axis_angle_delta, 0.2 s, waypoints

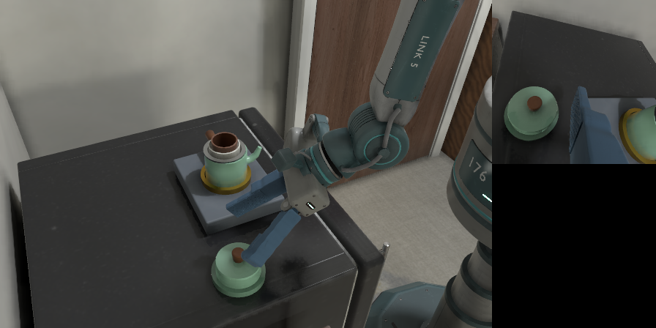R 653 -13 106, 77 -22 -60, -20 -97 10, 90. Base. Camera 792 487 635, -23 -74 -64, -96 29 0

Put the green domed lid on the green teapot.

position: 0.0 0.3 -1.5; rotation: 0.49 -0.30 0.81 0.6
base: 0.0 0.0 0.0
